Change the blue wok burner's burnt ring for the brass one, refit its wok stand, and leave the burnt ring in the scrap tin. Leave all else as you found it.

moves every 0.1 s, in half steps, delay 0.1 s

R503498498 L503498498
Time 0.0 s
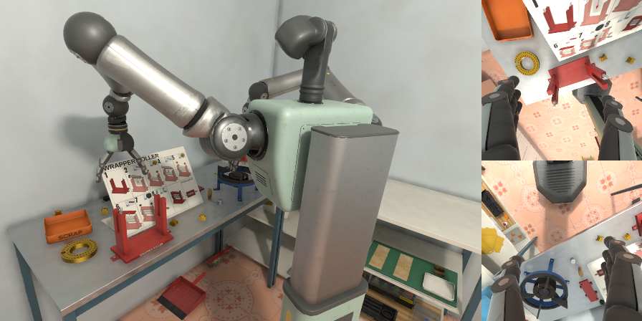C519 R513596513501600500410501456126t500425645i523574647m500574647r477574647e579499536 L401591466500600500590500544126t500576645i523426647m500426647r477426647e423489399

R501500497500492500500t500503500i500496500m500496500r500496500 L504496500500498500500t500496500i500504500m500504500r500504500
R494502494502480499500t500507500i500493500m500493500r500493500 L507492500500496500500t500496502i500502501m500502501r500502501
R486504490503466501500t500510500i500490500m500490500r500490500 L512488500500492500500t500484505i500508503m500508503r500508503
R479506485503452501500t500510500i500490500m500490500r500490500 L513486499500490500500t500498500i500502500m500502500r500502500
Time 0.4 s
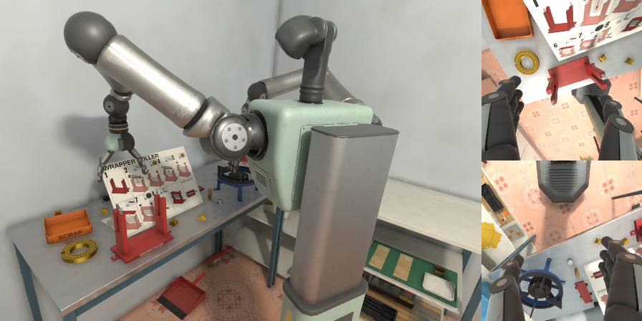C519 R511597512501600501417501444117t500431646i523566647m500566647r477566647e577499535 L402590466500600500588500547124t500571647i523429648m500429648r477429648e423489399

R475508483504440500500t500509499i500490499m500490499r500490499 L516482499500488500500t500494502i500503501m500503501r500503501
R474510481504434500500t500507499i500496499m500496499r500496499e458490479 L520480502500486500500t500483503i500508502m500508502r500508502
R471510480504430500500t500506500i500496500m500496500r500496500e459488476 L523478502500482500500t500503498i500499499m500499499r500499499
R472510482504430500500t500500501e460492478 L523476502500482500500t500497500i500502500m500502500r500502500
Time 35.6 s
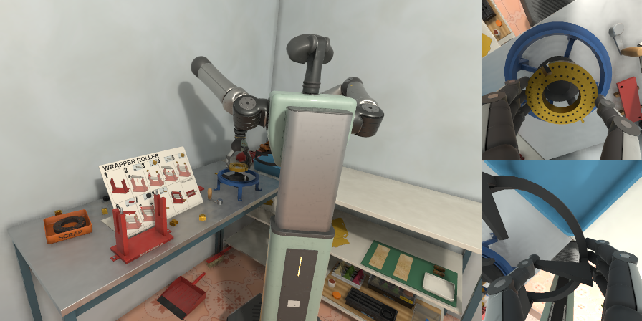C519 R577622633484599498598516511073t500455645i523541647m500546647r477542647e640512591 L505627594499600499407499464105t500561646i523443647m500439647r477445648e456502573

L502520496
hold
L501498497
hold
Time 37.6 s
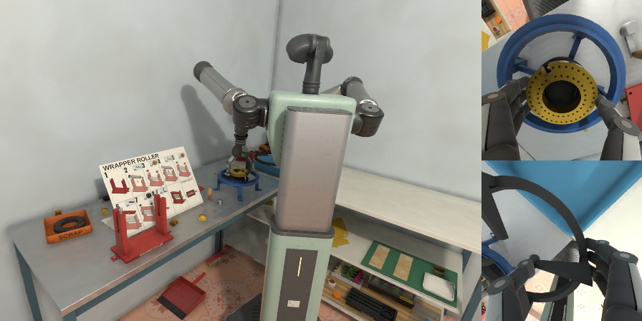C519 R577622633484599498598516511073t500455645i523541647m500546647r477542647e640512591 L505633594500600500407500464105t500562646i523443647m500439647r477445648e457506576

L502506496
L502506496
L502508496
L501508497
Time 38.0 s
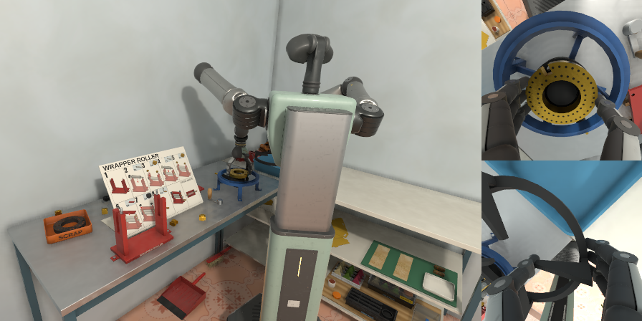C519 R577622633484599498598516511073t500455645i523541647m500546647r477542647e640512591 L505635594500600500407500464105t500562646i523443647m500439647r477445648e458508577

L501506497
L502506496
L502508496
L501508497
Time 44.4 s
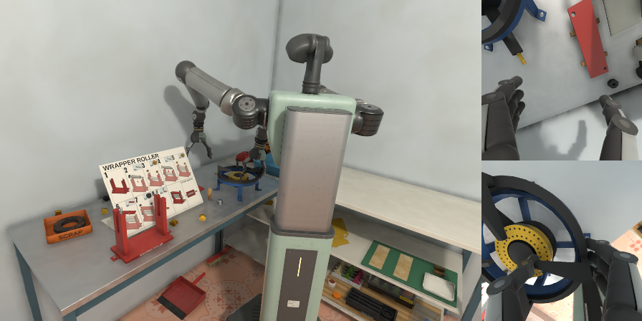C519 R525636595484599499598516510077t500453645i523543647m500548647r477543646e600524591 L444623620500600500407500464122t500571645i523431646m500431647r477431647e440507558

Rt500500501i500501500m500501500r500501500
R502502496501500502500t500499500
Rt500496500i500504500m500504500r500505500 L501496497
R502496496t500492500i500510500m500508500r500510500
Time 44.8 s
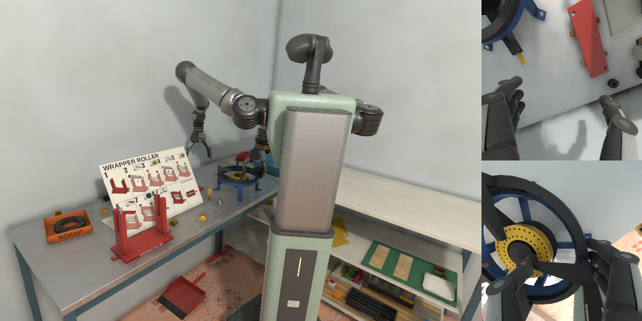C519 R524637595483599499598517510080t500451645i523545647m500550647r477545647e600525592 L444623620500600500407500464122t500571645i523431646m500431647r477431647e440507558

R503482498t500489500i500513500m500510500r500512500
R503462498t500493500i500509500m500506500r500508500
R503438498m500502500
R505422497i500500499m500499500
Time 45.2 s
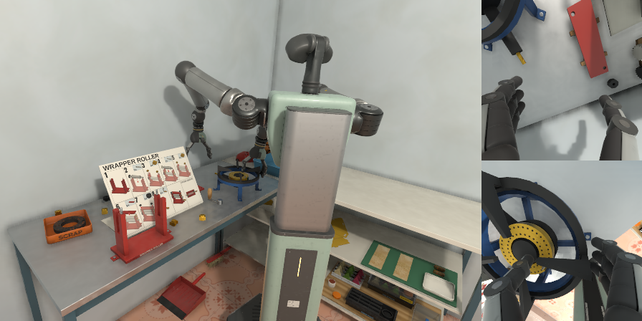C519 R525630594483598499598517510097t500443645i523556647m500558647r477556647e602520591 L444623620500600500407500464122t500571645i523431646m500431647r477431647e440507558

R510414489m500498500
R516412480
R525420472
R530432469
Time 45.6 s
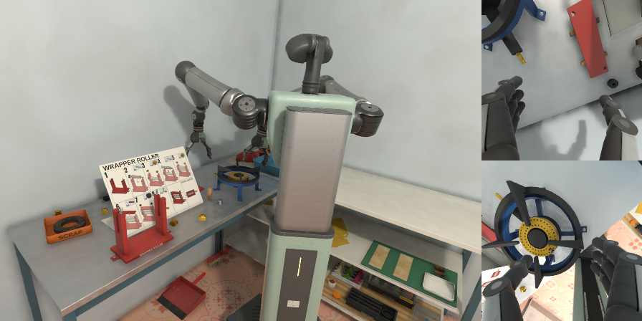C519 R527614592483598499598517510096t500443645i523555646m500556647r477556647e609508589 L444623620500600500407500464122t500571645i523431646m500431647r477431647e440507558

R526452474
R517470482
R510484489
hold
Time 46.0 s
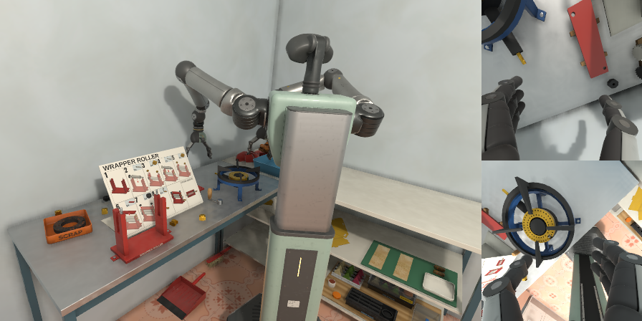C519 R532604587483599499598517510096t500443645i523556646m500556647r477556647e614504588 L444623620500600500407500464122t500571645i523431646m500431647r477431647e440507558

hold
hold
hold
hold
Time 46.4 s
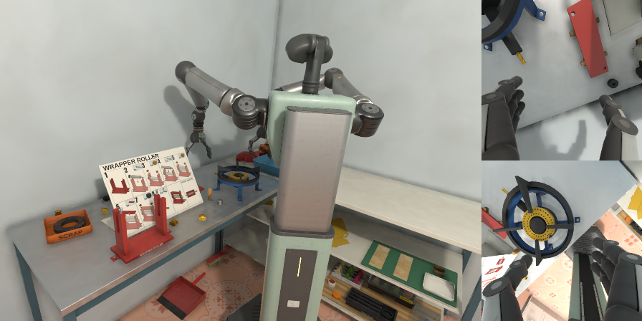C519 R532604587483599499598517510096t500443645i523556646m500556647r477556647e614504588 L444623620500600500407500464122t500571645i523431646m500431647r477431647e440507558

hold
hold
hold
hold
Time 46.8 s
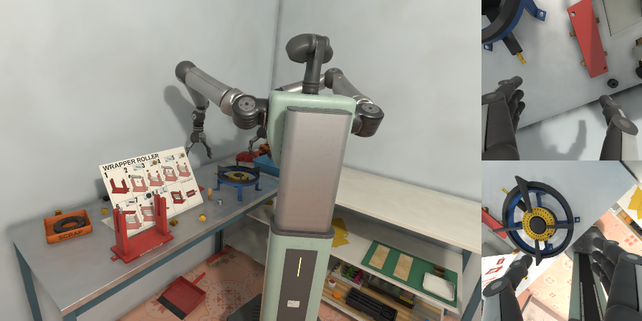C519 R532604587483599499598517510096t500443645i523556646m500556647r477556647e614504588 L444623620500600500407500464122t500571645i523431646m500431647r477431647e440507558

hold
hold
hold
hold
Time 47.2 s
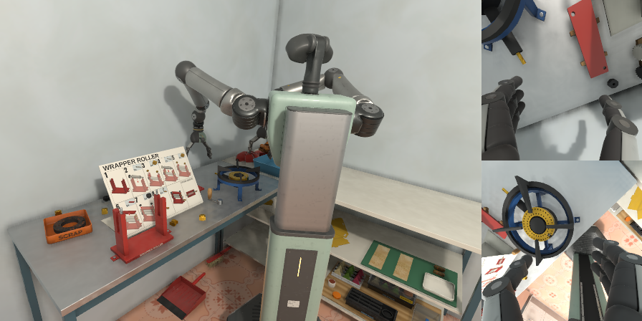C519 R532604587483599499598517510096t500443645i523556646m500556647r477556647e614504588 L444623620500600500407500464122t500571645i523431646m500431647r477431647e440507558

done
